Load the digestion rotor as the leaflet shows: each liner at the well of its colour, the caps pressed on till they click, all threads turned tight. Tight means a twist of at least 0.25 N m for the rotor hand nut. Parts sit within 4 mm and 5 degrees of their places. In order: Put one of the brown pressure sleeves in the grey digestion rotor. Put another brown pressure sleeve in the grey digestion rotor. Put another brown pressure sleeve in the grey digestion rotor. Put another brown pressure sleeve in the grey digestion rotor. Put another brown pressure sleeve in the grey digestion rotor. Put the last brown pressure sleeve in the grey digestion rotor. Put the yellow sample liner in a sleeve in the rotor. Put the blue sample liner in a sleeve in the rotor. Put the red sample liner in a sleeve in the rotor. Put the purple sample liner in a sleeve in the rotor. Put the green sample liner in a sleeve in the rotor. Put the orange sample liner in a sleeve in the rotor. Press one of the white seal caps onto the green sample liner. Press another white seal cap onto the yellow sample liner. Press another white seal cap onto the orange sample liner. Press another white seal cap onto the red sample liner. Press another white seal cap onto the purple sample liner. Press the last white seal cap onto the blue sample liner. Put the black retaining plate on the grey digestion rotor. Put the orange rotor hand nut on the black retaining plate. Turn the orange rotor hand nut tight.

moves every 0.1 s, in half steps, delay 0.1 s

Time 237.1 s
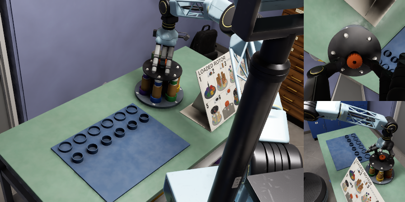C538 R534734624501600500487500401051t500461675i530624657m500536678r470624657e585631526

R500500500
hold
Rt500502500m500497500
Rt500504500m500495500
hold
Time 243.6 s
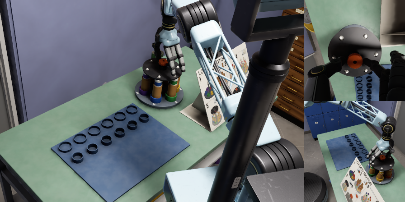C538 R534734625500600501562500422050t500463675i530610668m500536677r470611668e546627516

R500500500500476500500i500510492
R500498500500450500500i500507494r500505496
R498498498498428500500r500502498
R500500498498414500500e529490507
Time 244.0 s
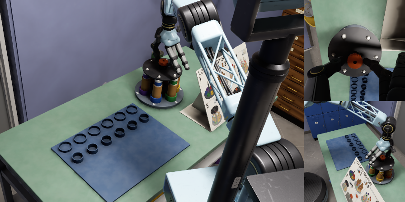C538 R533734625500600501576500435051t500462675i530623658m500536678r470623658e547627516

R500500500500410502500i500502498r500501499
R500500500500410502500
R498500498500410500500
R498500498500410500500i500503497
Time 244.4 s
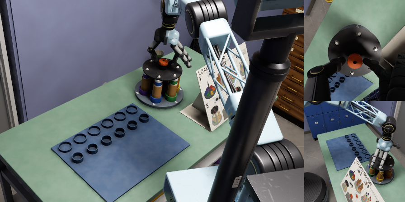C538 R534734625500600501600500494051t500462675i530623659m500536678r470625657e553625518

R500500498498412502500
R502500498498412502500
R500500500500410500500
R498498498500410500500
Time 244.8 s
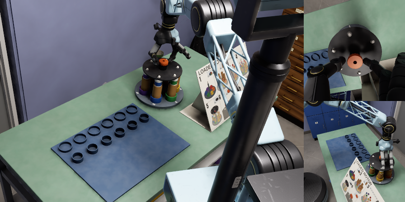C538 R534734624500600500583500556051t500462675i530622659m500536678r470625657e558624519

R500498498500410502500
R502500500500410502500
R502500500500412500500
R500500498500412500500
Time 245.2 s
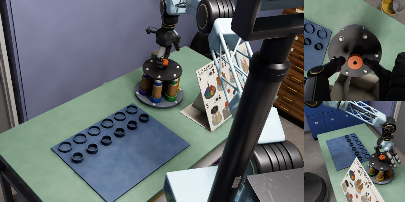C538 R533734624499600500530500595051t500462675i530622659m500536678r470625657e563624520

R502500498498410500500
R502500500498410500500
R502500500500410500500
R500500498500410502500
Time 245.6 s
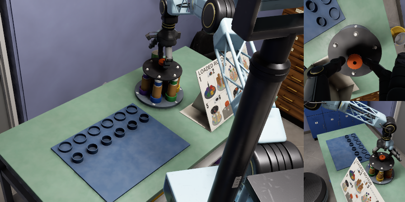C538 R534734624500600500465500594051t500462675i530622659m500536678r470625657e567624521

R502498498498410502500
R504500502498412500500
R500502502500412500500
R500500500500410500500
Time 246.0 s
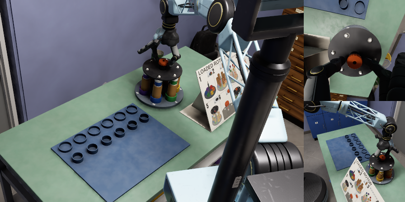C538 R534734624500600499415500552051t500462675i530622659m500536678r470625657e572626523

R500498500500410500500
R502500502500410500500
R500500500500410500500
R500500500500410500500
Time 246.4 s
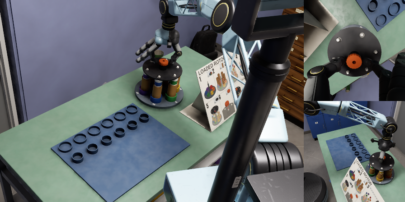C538 R534734624500600500401500489051t500462675i530622659m500536678r470625657e577627524

R502500500500412502500e527512507
R500502502498412502500
R500500502498412500500
R498498500500412500500
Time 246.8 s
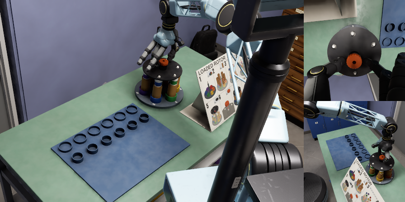C538 R534734624500600500428500430051t500462675i530622659m500536678r470625657e582630525

R498500498500420500500
R502500500500432500500
R500502502500452500500
hold
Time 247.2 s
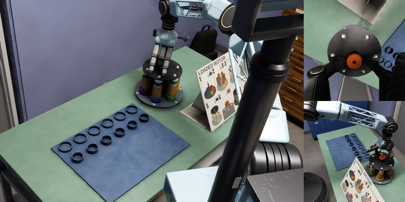C538 R534734625501600500479500402051t500462675i530622659m500536678r470625657e584631526

R498500500500496500500
R500498500
hold
Rt500503501i500502498m500496500
Rt500504501m500494500
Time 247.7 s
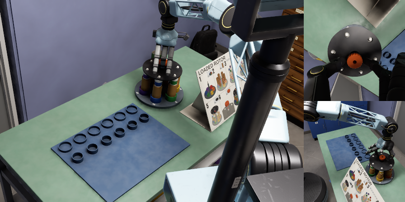C538 R534734625501600500489500401051t500462675i530622659m500536678r470625657e585632526

hold
Rt500505500i500503497m500494500
Rt500506500m500499500
Rt500506500
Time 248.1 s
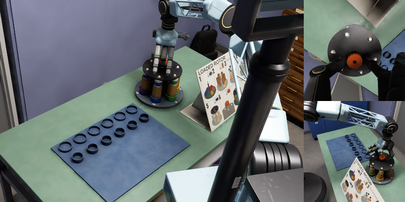C538 R534734625501600500489500401041t500466676i530621660m500531679r470625657e585632526

Rt500506500
Rt500504499m500492498r500499501
Rt500511496i500501499m500479493r500494505
Rt500518493i500497503m500468488r500493506
R500500500500508500500t500520492i500493505m500466486r500493506
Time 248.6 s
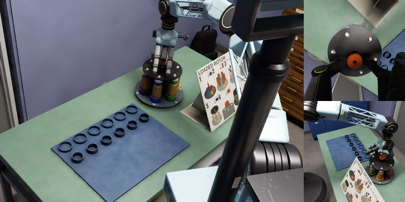C538 R534734625501600500489500401036t500470676i530620661m500529678r470622659e585632526

R500498500500524500500t500521493i500492506r500492506
R500498498500548500500t500520493i500492506m500467487r500492506
R500498498502570500500i500492505r500492506
R500498498502584500500i500493505r500492505e490488495
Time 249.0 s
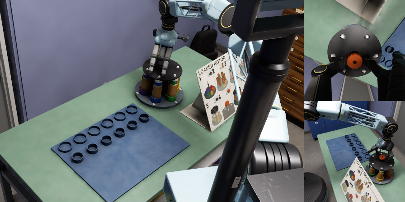C538 R534734625501600500465500406035t500471676i530612668m500529678r470613666e584631526

R500498498500588500500i500496502r500492505
R502498498500590500500i500496502r500492505
R500498498500590500500i500499501r500492504
R500498496500590500500i500496502
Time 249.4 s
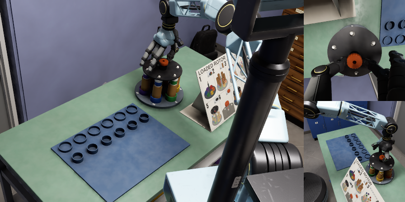C538 R534734625500600500415500447035t500470676i530605672m500528678r470604672e581629525

R500498496500590500500
R500498496500590498500i500501499r500495502
R498498496500590498500
R498498496500590500500
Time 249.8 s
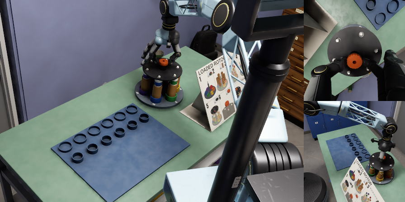C538 R534735625500600500401500510035t500470676i530599676m500528678r470597675e576627524

R498498496500590500500
R498498496500590500500
R498498496500590498500
R498498496500590500500
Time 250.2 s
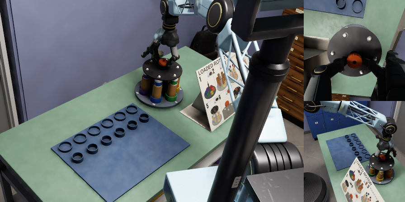C538 R534735624499600500428500569035t500470676i530602674m500529678r470595676e572625522

R496498496500590500500
R496498496500590500500e480496496
R496498496500590500500
R496498498500590500500
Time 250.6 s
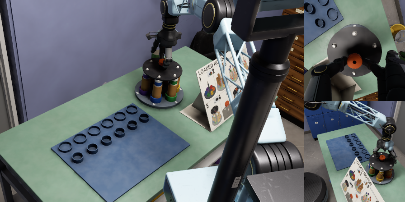C538 R534735624499600500486500599035t500470676i530602674m500529678r470595676e567624521

R496498498500590500500
R496498498500590500500
R496498498500590500500
R496498498500590500500
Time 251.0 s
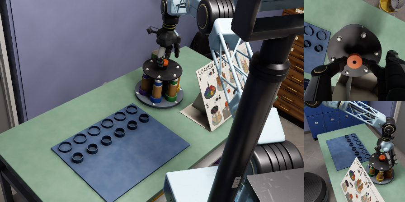C538 R534735624499600501550500587035t500470676i530602674m500529678r470595676e562624520

R496498500500590500500
R496498500500590500500
R496498500500590500500
R496498500500590500500
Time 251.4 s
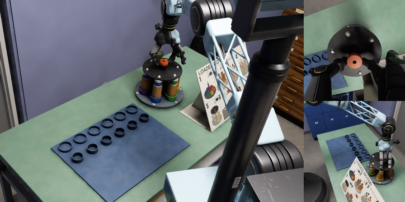C538 R534735624499600501593500537035t500470676i530602674m500529678r470595676e556624518

R498498500500590500500
R498498500500590500500
R498498500500588500500
R498498500500588498500
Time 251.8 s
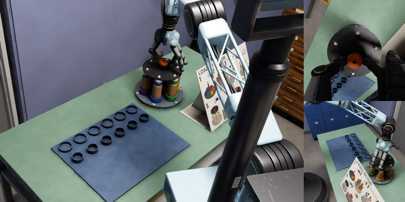C538 R534735624500600500596500472035t500470676i530602674m500529678r470595676e551625517

R500498500500584498500
R500498500500568500500
R500496500500548500500
R500496500500526500500
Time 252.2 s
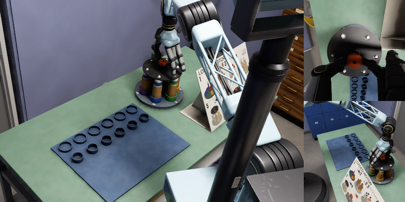C538 R534735624500600500568500426035t500470676i530602674m500528678r470595676e547627516

hold
hold
Rt500516495i500504497m500475492
Rt500505499i500502499m500491498
Rt500499500i500501500m500500501
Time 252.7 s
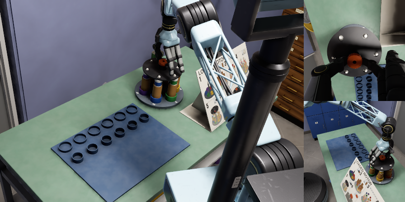C538 R534735624500600500562500422035t500470676i530602674m500529678r470595676e546627516

R500498500m500500499
Rm500500499
Rt500499500i500499500m500500499
Rt500497500i500504498m500502500r500505497
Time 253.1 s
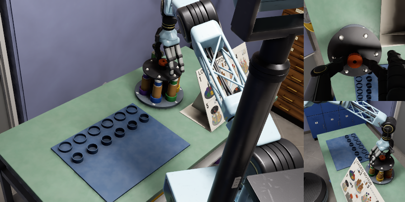C538 R534735624500600500562500422039t500469676i530603674m500531678r470595676e546627516

Rt500492500i500510493m500505500r500513493
Rt500493500i500515490m500506500r500517491
Rt500495500i500512491m500504500r500516490
Ri500512491m500501500r500514490
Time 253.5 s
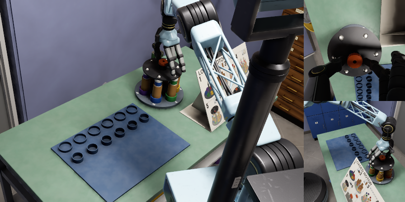C538 R534735624500600500562500422050t500462676i530613667m500536678r470609669e546627516

Ri500509492r500513490
R500500500500498500500i500507494r500509494
R500500500500490500500i500503497r500506496
R500500500500478500500i500505496r500503498
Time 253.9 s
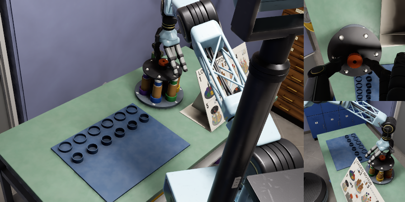C538 R534735624500600500563500423052t500461676i530621661m500536678r470623658e546627516

R500500498500450500500
R500500498500426500500
R500498500500414500500i500501499
R500498500500412500500
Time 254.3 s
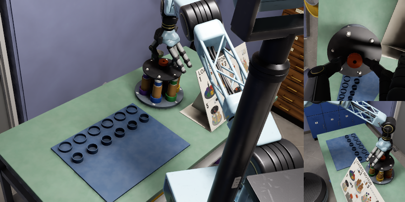C538 R534735624501600500589500454052t500461676i530625657m500536678r470625657e548626516

R500500500500410502500
R500500498500410502500
R500500498500410500500
R500500498500410500500
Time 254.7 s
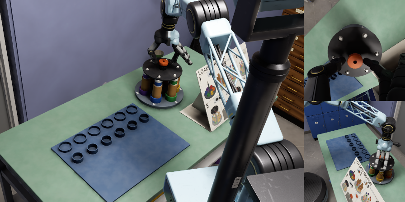C538 R533735624500600501598500519052t500461676i530625657m500536678r470625657e553625517

R498500498498410500500
R502498500498412500500
R502498500500412502500
R500498498500410502500
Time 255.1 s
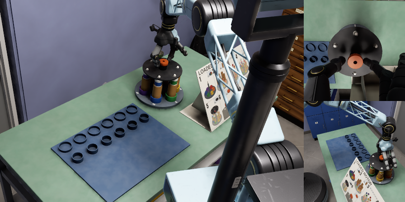C538 R533735624500600500566500575052t500461676i530625657m500536678r470625657e558624519

R500500498500410500500e531498507
R500500498500410500500
R502500500498410500500
R502500500498412500500
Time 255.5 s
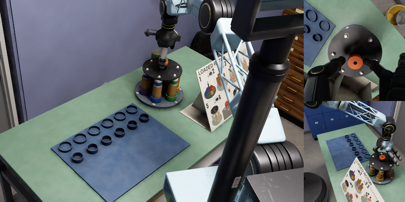C538 R533735624500600500505500600052t500461676i530625657m500536678r470625657e564624520

R500500500500412502500
R502500500500410502500
R504498498500410500500
R502500500498410500500
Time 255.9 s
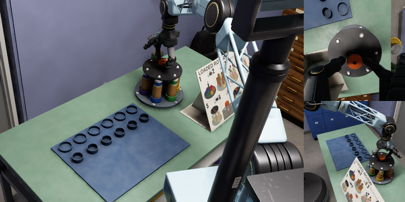C538 R534734624500600500443500582052t500461676i530625657m500536678r470625657e569624522

R500500500498410500500
R502502500500412500500
R502500500500412500500
R500500500500410500500
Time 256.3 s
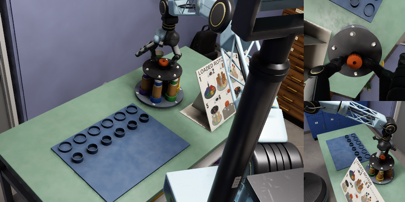C538 R534735624500600500405500530052t500461676i530625657m500536678r470625657e574626523

R500500502500410500500
R500500502500410502500
R502498500498410502500
R502500500498412500500
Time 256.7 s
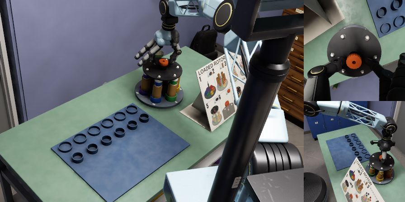C538 R534734624500600500407500464052t500461676i530625657m500536678r470625657e578627524

R500502502500412500500
R498502502500412500500
R500500500500412500500
R498498500500420500500e522512506
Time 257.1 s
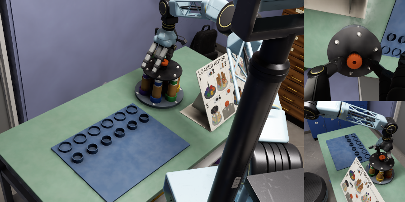C538 R534735624501600500447500415052t500461676i530625657m500536678r470625657e582630526

R500500500500432500500
R500500500500452502500
hold
R500498500500496500500
